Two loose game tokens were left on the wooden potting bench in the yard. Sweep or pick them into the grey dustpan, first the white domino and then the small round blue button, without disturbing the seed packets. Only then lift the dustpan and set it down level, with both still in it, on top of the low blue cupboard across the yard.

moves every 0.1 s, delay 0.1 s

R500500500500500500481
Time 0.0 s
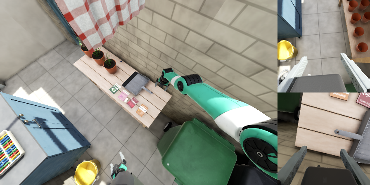C569 R550708336500600500413500550080e559603295 L461707199463588530563500577080e526626146

R499504506504502501500
R497510514510505503500e503516486
R490512517514510505500e502521480
R480511515514515507500e498521479
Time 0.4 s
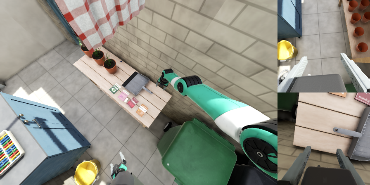C569 R549710338499600506415496552061e559604294 L461707199463588530563500577080e526626146

R472507510512518508500e496522475
R467504505510520510500
R467501501509521511500
R466498498508521513500
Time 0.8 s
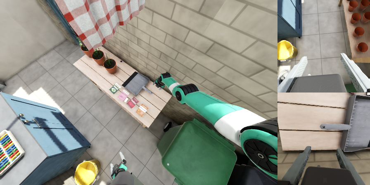C569 R541712342493598519427482566061e558611286 L461707199463588530563500577080e526626146

R467495495507520514500
R467493492506520514500
R468490490505519515500
R469487488504519516500
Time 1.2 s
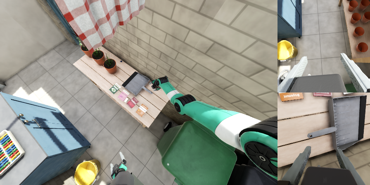C569 R531710340484594529447467578061e558619275 L461707199463588530563500577080e526626146

R470485486503519517500
R472483483503518517500
R472480481502518518500
R473478479502517519500
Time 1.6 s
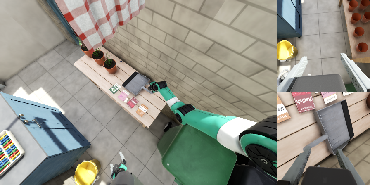C569 R521706336475590537470457585061e560624264 L461707199463588530563500577080e526626146

R475475478501516519500
R476472476500516520500
R478469474498515520500
R479467472497515521500
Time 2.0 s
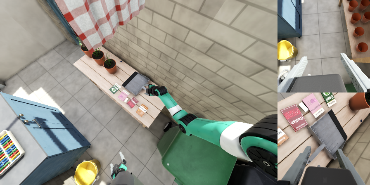C569 R514698329465583543496453588061e563628253 L461707199463588530563500577080e526626146

R481465470496514521500
R482463468496513522500
R484461467495512522500
R485459466494512522500
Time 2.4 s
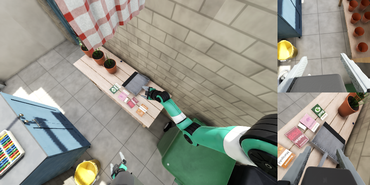C569 R508687319454576546520458589061e569630242 L461707199463588530563500577080e526626146

R487457465493511522500
R489454463492511523500
R491452462491510523500
R493450462490509523500
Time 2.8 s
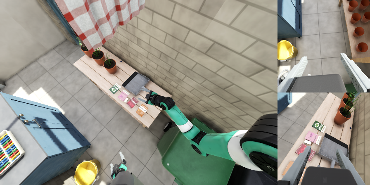C569 R504673308443567548540472587061e576630232 L461707199463588530563500577080e526626146

R494448461490508523500
R496446460489507523500
R497455467491505519500
R498470479
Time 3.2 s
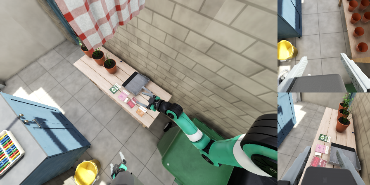C569 R502657296432557547552493585061e584628223 L461707199463588530563500577080e526626146

R499486490497501506500
R499495497
hold
hold
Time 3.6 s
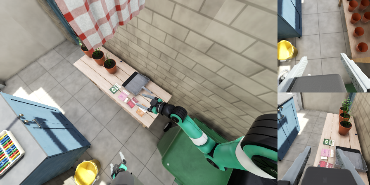C569 R502651292429553546554500584061e588626220 L461707199463588530563500577080e526626146

R500501500
R500503500 L500503500
R500508500e500507500 L500507500e500507500
R500513500e500514500 L500513500e500514500
R500520500e500521500 L500520500e501521499
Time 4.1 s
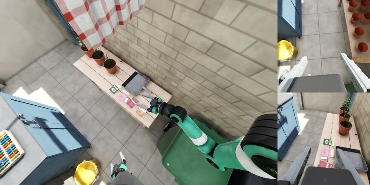C569 R502652292429553546554500584061e588626220 L461708199463588530563500577080e526626146

R500525500e500525500 L500525500e500525500
R500531500e501527499 L500531500e499528501
R500535500e501528499 L500534500e498529502
R500533500e501528499 L500533500e499529501
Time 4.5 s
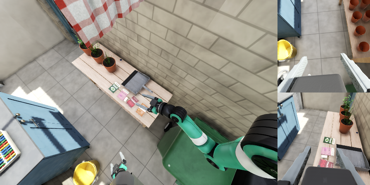C569 R502652292429553546554500584061e588625220 L461708199463588530563500577080e526625146

R500530500e500528499 L500531500e499529501
R500529500e500528500 L500529500e500528500
R500528500e500528500 L500528500e500528500
R500527500e500528500 L500526500e501528499
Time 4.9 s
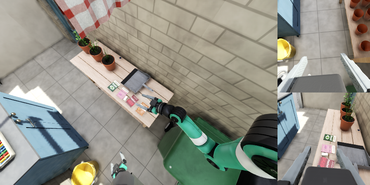C569 R502653292429553546554500584061e588625220 L461709199463588530563500577080e526625146

R500527500e500528500 L500527500e500528500
R500527500e500528500 L500527500e501528500
R500529500e500528500 L500529500e500528500
R500528500e500528500 L500528500e500528500
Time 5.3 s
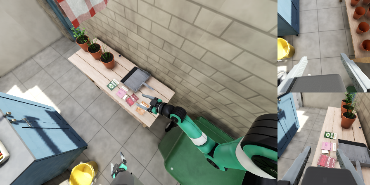C569 R502653292429553546554500584061e588625220 L461709199463588530563500577080e526625146

R500528500e500528500 L500528500e500528500
R500526500e500528500 L500527500e501528499
R500527500e500528500 L500528500e500528500
R500527500e500528500 L500527500e500528500
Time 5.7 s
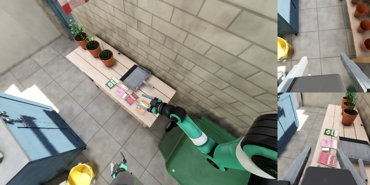C569 R502653292429553546554500584061e588625220 L461709199463588530563500577080e526625146

R500528500e500528500 L500528500e500528500
R500528500e500528500 L500528500e500528500
R500528500e500528500 L500528500e500528500
R500529500e500528500 L500528500e500528500
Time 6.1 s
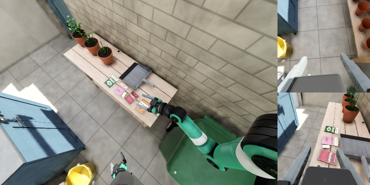C569 R502653292429553546554500584061e588625220 L461709199463588530563500577080e526625146

R500529500e500528500 L500528500e500528500
R500528500e500528500 L500528500e500528500
R500528500e500528500 L500528500e500528500
R500527500e500528500 L500528500e500528500
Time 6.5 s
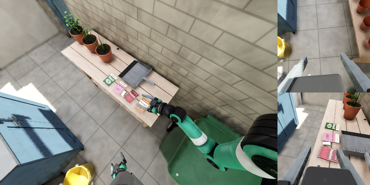C569 R502653292429553546554500584061e588625220 L461709199463588530563500577080e526625146

R500525500e500528500 L500525500e501528499
R500521500e500529500 L500521500e502527498
R500515500e500522500 L500515500e502521498
R500509500 L500509500
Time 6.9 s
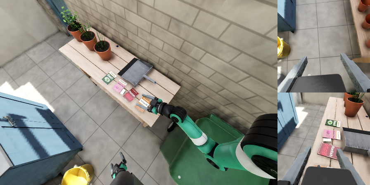C569 R502652292429553546554500584061e588625220 L461708199463588530563500577080e526625146

hold
hold
hold
hold
R487514512498500497500
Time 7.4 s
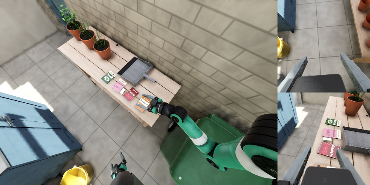C569 R502651292429553546554500584061e588626220 L461707199463588530563500577080e526626146

R475528524496500494500
R463539534494500491500
R460543538493500490500
R460544538493500489500
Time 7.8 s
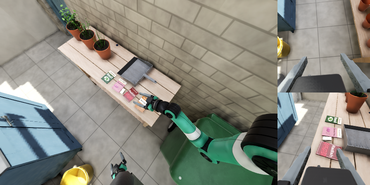C569 R496658298431558544554500584061e581629228 L461707199463588530563500577080e526626146

R459544538493500489500
R459544538493500488500
R461542537493500489500
R472530527495500492500
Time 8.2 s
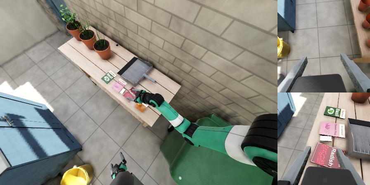C569 R483672310438568539554500584061e565630243 L461707199463588530563500577080e526626146

R485517515497500495500
hold
hold
hold
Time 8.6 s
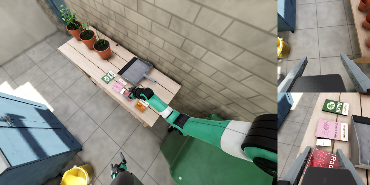C569 R476679316443574536554500584061e555627253 L461707199463588530563500577080e526626146

hold
R490509506499500499500
R481517512499500498500
R474523517499500498500
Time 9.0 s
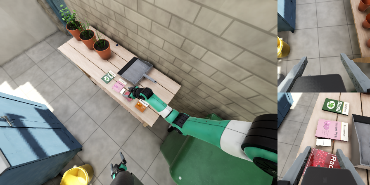C569 R475681317444575535554500584061e555627253 L461707199463588530563500577080e526626146

R475523517499500498500
R481520513499500498500
R488516508
R493513504
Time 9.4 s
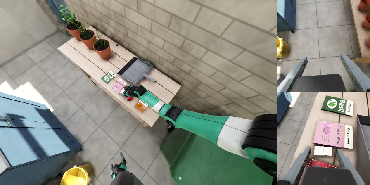C569 R468688322445576535554500584061e545621261 L461707199463588530563500577080e526626146

R497512502
hold
hold
hold
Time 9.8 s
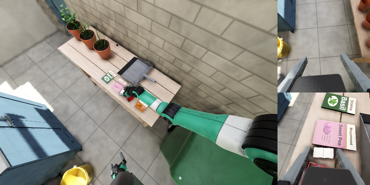C569 R466691323446577535554500584061e542619264 L461707199463588530563500577080e526626146

hold
hold
R500501500500500500477
hold
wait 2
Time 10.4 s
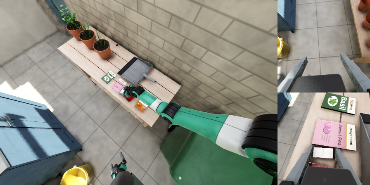C569 R466691323446577534554500584048e541619264 L461707199463588530563500577080e526626146

hold
R500501500
R504494498
R511480494501501502500
R517467492502503503500
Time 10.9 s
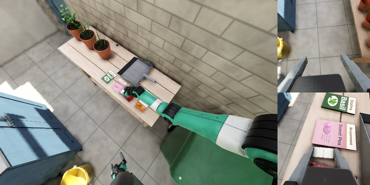C569 R467691322446577534554500584047e542619264 L461707199463588530563500577080e526626146

R521461493503505504500
R520462497504508504500
R519465503504512505500
R517469507505515505500
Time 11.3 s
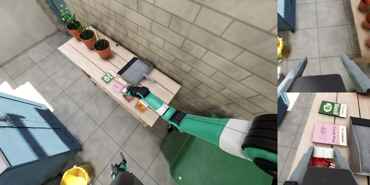C569 R473679320445573540558500581047e551625256 L461707199463588530563500577080e526626146

R515472511505517505500
R512478510505515504500
R507486507503510503500
R504493504
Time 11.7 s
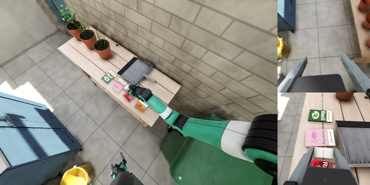C569 R477671323449569552571499571047e555627252 L461707199463588530563500577080e526626146

hold
hold
hold
hold
B507495494
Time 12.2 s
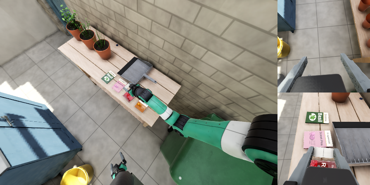C569 R478670324450568554573499569047e555627251 L461707199463588530563500577080e526626146

B518486485
B530475474
B539467466
B545462461
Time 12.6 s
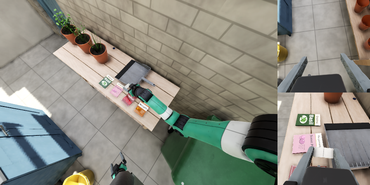C569 R478670324450568554573499569047e555627249 L461707199463588530563500577080e528626143

B546461460
B543464463
B535470469
B525479478
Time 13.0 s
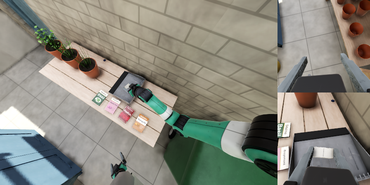C569 R478670324450568554573499569047e555627249 L461707199463588530563500577080e527626143

B512490489
hold
hold
hold
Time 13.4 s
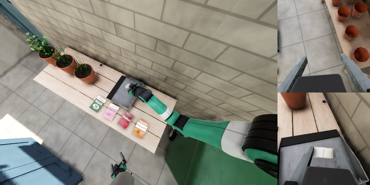C569 R478670324450568554573499569047e555627251 L461707199463588530563500577080e526626146

hold
hold
hold
R503503504500506500500
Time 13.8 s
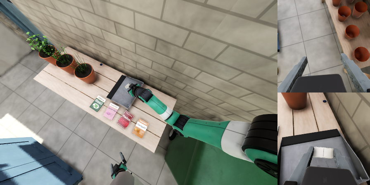C569 R478670324450568554573499569047e555627251 L461707199463588530563500577080e526626146

R505507509500513501500
R507509512500519501500
R507510513500520501500
R505506510501515501500
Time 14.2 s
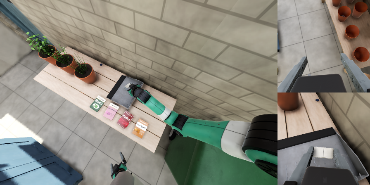C569 R480672326457567560581500559047e554627251 L461707199463588530563500577080e526626146

hold
R501501502
hold
hold
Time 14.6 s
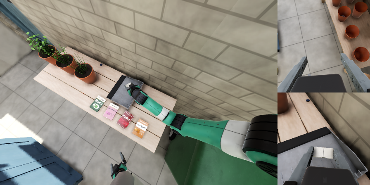C569 R481673328463567564587500550047e552626252 L461707199463588530563500577080e526626146

hold
R501517500495500497500
R501533500491500495500
R501542501489500494500
R500541501490500495500
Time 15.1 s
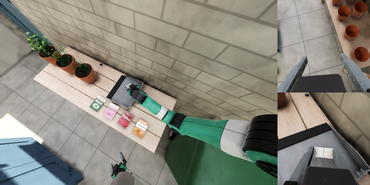C569 R481679328465571561587500550047e551625253 L461707199463588530563500577080e526626146

R500532500
R500523499496500498517
R500513499
hold
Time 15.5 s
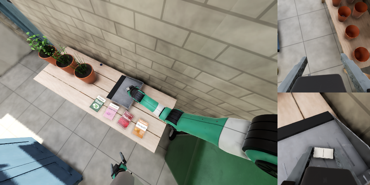C569 R481689329467576556587500550058e546623258 L461707199463588530563500577080e526626146

hold
hold
hold
R503481499504500502500
R508463497509500505466
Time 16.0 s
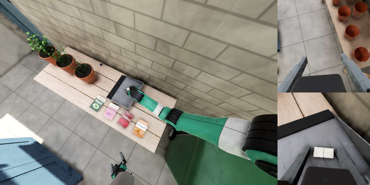C569 R481690329468577556587500550064e546623258 L461707199463588530563500577080e526626146

R518452493511501506500
R528455488511502506500
R541465484508503504500
R551475480506504503500
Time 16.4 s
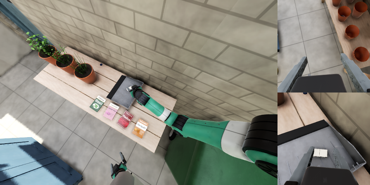C569 R486677326464569563587500549038e554627251 L461707199463588530563500577080e526626146

R559483477505505502500
R564488476504505502500
R566490475504505501500
R563491476503505501500
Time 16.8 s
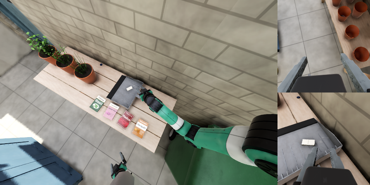C569 R504671319465564568589500545030e569630239 L461707199463588530563500577080e526626146

R547493482
hold
hold
hold
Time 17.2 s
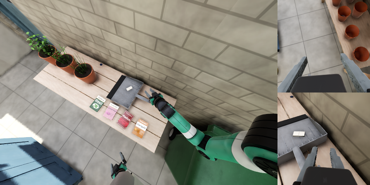C569 R518669314467563571591500542030e581629228 L461707199463588530563500577080e526626146

hold
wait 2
B500501501
B507503508
B519508521
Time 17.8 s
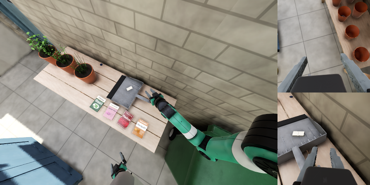C569 R518669314468563571591500542030e582629228 L461707199463588530563500577080e526626146

B534514536
B546519549
B555523557
B558525562
